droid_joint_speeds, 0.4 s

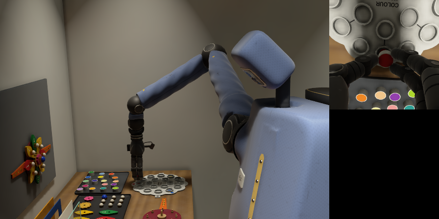R joints 15 119 -44 110 -56 17 22, 403 -818 59, 0 -1 -100, 20 98 -1, 20, tips 0 -21 177, 15 21 178, -15 21 178. Torso joints 573. Base. Camera 522 941 707, -14 -97 -18, -99 15 -4

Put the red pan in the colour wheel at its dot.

[-0.01, -0.02, -0.01, -0.02, 0.01, -0.01, -0.01, 0.97, 0.000, 0.000, 0.000, 0.000, 0.000, 0.000, 0.000, 0.000, 0.000, 0.000, 0.000, 0.000, 0.000]
